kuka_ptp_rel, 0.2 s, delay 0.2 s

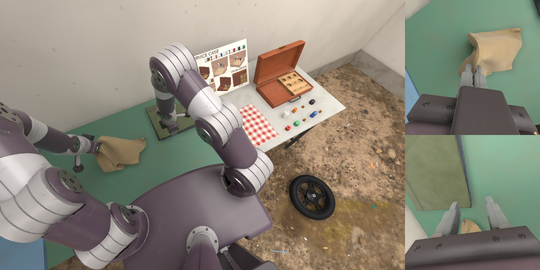R joints -23 50 1 114 -33 7 -39, 448 -43 166, 18 1 -98, -98 -7 -18, 50. L joints 19 28 23 113 -38 -10 -14, 465 307 218, 41 3 -91, -49 -83 -25, 7. Torso joints 818. Base. Camera 2 -24 895, 42 -19 -89, -40 -92 0

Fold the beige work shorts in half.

L: PTP_REL {A1 -0.51, A2 -0.90, A3 -3.32, A4 3.97, A5 0.05, A6 0.85, A7 7.61}
L: GRIP(5.6)
